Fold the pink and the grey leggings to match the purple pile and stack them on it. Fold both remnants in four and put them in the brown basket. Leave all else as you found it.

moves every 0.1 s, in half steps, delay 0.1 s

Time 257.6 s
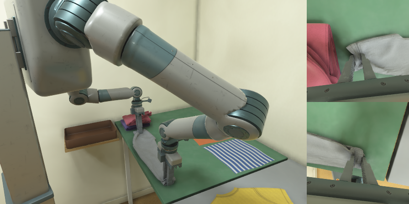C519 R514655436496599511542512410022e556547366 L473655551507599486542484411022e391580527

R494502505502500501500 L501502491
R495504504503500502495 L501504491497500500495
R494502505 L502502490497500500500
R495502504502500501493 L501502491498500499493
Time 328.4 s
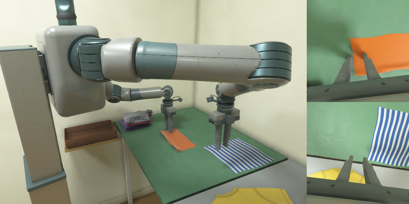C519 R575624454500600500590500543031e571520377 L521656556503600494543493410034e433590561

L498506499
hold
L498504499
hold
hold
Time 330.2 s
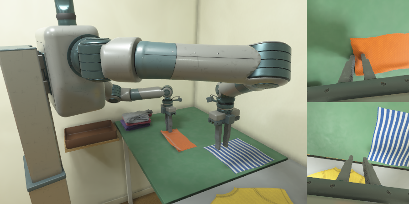C519 R575624454500600500590500543031e571520377 L521656556504600492543491410018e433591561

L504502488494500498495
L502502487495500497500
R498498499 L502502487495500497493
L502502487495502497493
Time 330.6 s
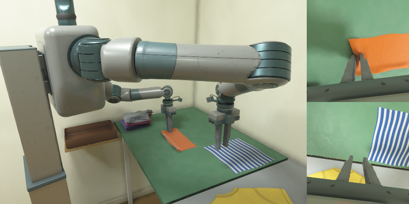C519 R575624454500600500590500543031e571520377 L522656554505599489543488410004e433591561

L500502493497500498495
L501502496498500499500
hold
hold
hold
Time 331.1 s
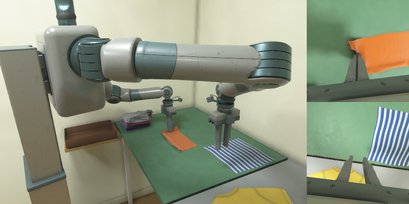C519 R575624454500600500590500543031e571520377 L522656553506599488543487410002e433591561

hold
L498492499
L499480494
L501462491502500501500
L505444486
L507436480505500503500
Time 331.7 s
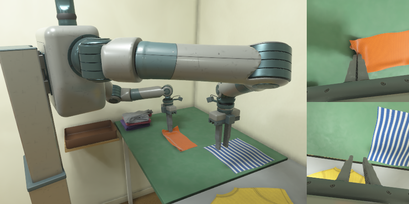C519 R575624454500600500590500543031e571520377 L523652552506599489543487410002e434590561

L510436472505500503500
L511438466509500504500
L515442462509500504500
L517448455511500505500
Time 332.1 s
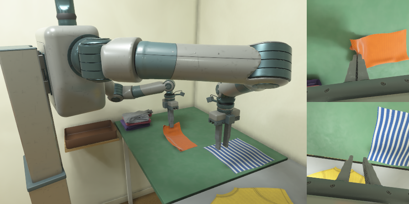C519 R575624454500600500590500543031e571520377 L525642548504600493543492410002e438588561

L520456451511500505500
L522462447511500505500e558478484
L524470441513500506500e562468488
L525476440513500506500e565460492
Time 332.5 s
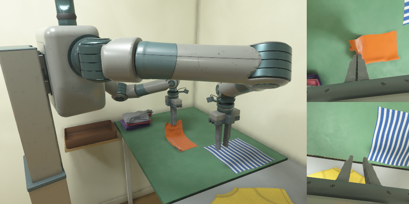C519 R575624454500600500590500543031e571520377 L528636540501600499543499410002e446586558

L525482437513500506500e567458488
L525490437513500506500e566458483
L525500437513500506500e566462475
L526508438515500506500e565472463
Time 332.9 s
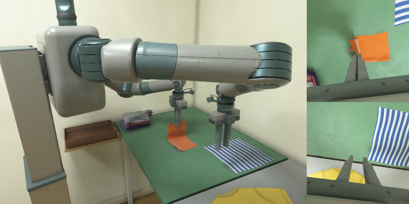C519 R575624454500600500590500543031e571520377 L533634530497600506543507410002e456579556

L525516440515500506500
L524522441515498506500
L522528444514498505500
L520534448511500505500
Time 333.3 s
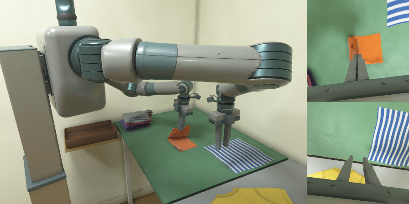C519 R575624454500600500590500543031e571520377 L537638520493599514543516411002e465578548

L519542452508500503500
L515548457506500502500
L514554463
L512554469
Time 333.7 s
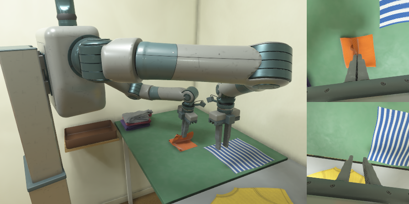C519 R575624454500600500590500543031e571520377 L540645513491598518543520412002e470580539

L510552475497500498500
L505544482
L504534488495500497500
L500522493
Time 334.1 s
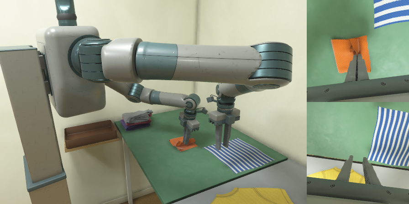C519 R575624454500600500590500543031e571520377 L542653510492598516543518412002e470582535

hold
hold
hold
hold
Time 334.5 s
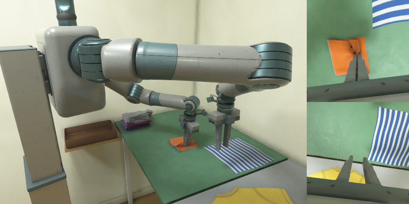C519 R575624454500600500590500543031e571520377 L542654509492598516543517412002e470583534

hold
hold
hold
L496498502
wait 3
L500494497492502497510
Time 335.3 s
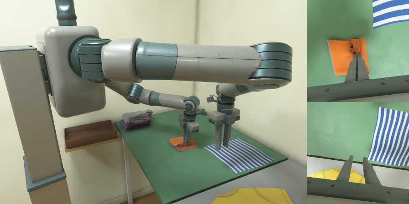C519 R575624454500600500590500543031e571520377 L542654510492598516543517412002e470583535

L502492494487504494521
L502492490486504492500
L503494485487502494513
L505496482489500495500
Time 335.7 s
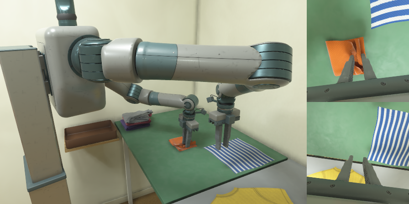C519 R575624454500600500590500543031e571520377 L543653508496599509542510410036e468584537

L507498480491500496514
L508498479492500497500
L508498479492500497500
L504498483
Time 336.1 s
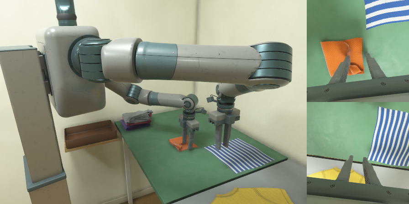C519 R575624454500600500590500543031e571520377 L544653505497600505542506410050e468584536

L502498490
hold
hold
hold
